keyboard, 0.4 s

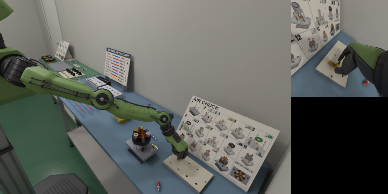R 187 626 567, 5 100 7, 74 1 -67, 14, tips 15 26 124, 16 68 126, 6 44 74, -10 40 66. Base. Camera 678, 1 47 89, 100 -3 0

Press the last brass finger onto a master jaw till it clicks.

> x8 thumb 0 5 0 index 0 -7 0
